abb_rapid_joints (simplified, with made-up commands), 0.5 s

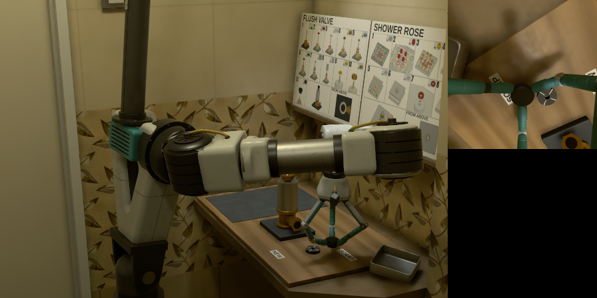R joints 107 46 -109 109 -86 77 131, 478 -141 29, 0 0 -100, -35 94 0, 29, tips 0 -20 167, 18 10 167, -19 11 167. Torso joints 267. Camera -503 -1278 727, 49 83 -27, 86 -51 -2
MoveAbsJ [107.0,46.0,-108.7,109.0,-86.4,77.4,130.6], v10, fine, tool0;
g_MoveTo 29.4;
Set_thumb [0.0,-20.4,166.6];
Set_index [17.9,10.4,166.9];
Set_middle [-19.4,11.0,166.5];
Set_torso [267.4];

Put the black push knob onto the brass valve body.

MoveAbsJ [112.4,33.6,-102.5,104.0,-77.6,83.8,137.6], v300, fine, tool0;
g_MoveTo 14.8;
Set_thumb [0.0,-14.5,164.6];
Set_index [10.8,6.0,163.6];
Set_middle [-12.2,6.6,163.6];
Set_torso [269.7];
